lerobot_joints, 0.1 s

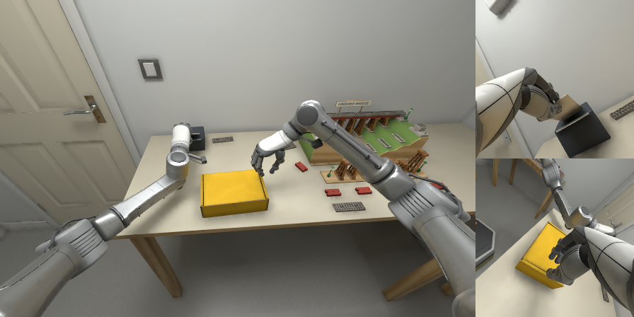R joints 50 39 -34 99 90 -84 -40, 625 -115 994, 0 3 -100, -10 99 3, 20, tips 16 33 134, 25 69 135, 7 69 135, -11 69 131. L joints 41 28 -46 67 -52 -41 104, 866 195 984, 81 8 -59, -59 -6 -81, 0, tips 18 -45 133, 24 -57 135, 6 -57 134, -11 -54 131. Torso joints 774. Base. Camera 140 -2 1480, 75 -2 -66, -2 -100 0
{"right_j1.pos": 50.0, "right_j2.pos": 39.3, "right_j3.pos": -33.7, "right_j4.pos": 99.4, "right_j5.pos": 90.0, "right_j6.pos": -84.4, "right_j7.pos": -40.3, "right_grip.pos": 19, "right_thumb_x.pos": 15.7, "right_thumb_y.pos": 33.1, "right_thumb_z.pos": 133.9, "right_index_x.pos": 25.1, "right_index_y.pos": 68.8, "right_index_z.pos": 135.3, "right_middle_x.pos": 6.6, "right_middle_y.pos": 68.8, "right_middle_z.pos": 135.4, "right_ring_x.pos": -11.0, "right_ring_y.pos": 68.9, "right_ring_z.pos": 131.2, "left_j1.pos": 41.3, "left_j2.pos": 28.4, "left_j3.pos": -46.3, "left_j4.pos": 66.7, "left_j5.pos": -51.9, "left_j6.pos": -40.9, "left_j7.pos": 103.9, "left_grip.pos": 0, "left_thumb_x.pos": 17.7, "left_thumb_y.pos": -44.9, "left_thumb_z.pos": 133.0, "left_index_x.pos": 24.3, "left_index_y.pos": -57.4, "left_index_z.pos": 134.6, "left_middle_x.pos": 6.4, "left_middle_y.pos": -57.0, "left_middle_z.pos": 134.3, "left_ring_x.pos": -11.3, "left_ring_y.pos": -54.2, "left_ring_z.pos": 130.6, "t1.pos": 773.6, "forward.pos": 0.0, "left.pos": 0.0, "turn_left.pos": 0.0}

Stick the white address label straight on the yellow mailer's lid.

{"right_j1.pos": 50.1, "right_j2.pos": 39.3, "right_j3.pos": -33.7, "right_j4.pos": 99.2, "right_j5.pos": 90.0, "right_j6.pos": -84.4, "right_j7.pos": -40.3, "right_grip.pos": 19, "right_thumb_x.pos": 15.7, "right_thumb_y.pos": 33.1, "right_thumb_z.pos": 133.7, "right_index_x.pos": 24.9, "right_index_y.pos": 68.2, "right_index_z.pos": 135.1, "right_middle_x.pos": 6.5, "right_middle_y.pos": 68.6, "right_middle_z.pos": 135.7, "right_ring_x.pos": -11.0, "right_ring_y.pos": 68.8, "right_ring_z.pos": 131.2, "left_j1.pos": 41.3, "left_j2.pos": 31.5, "left_j3.pos": -46.3, "left_j4.pos": 77.1, "left_j5.pos": -44.0, "left_j6.pos": -46.0, "left_j7.pos": 95.1, "left_grip.pos": 0, "left_thumb_x.pos": 17.5, "left_thumb_y.pos": -53.9, "left_thumb_z.pos": 129.7, "left_index_x.pos": 23.7, "left_index_y.pos": -52.0, "left_index_z.pos": 132.1, "left_middle_x.pos": 6.1, "left_middle_y.pos": -53.0, "left_middle_z.pos": 132.3, "left_ring_x.pos": -11.3, "left_ring_y.pos": -54.0, "left_ring_z.pos": 130.7, "t1.pos": 772.8, "forward.pos": 0.0, "left.pos": 0.0, "turn_left.pos": 0.0}
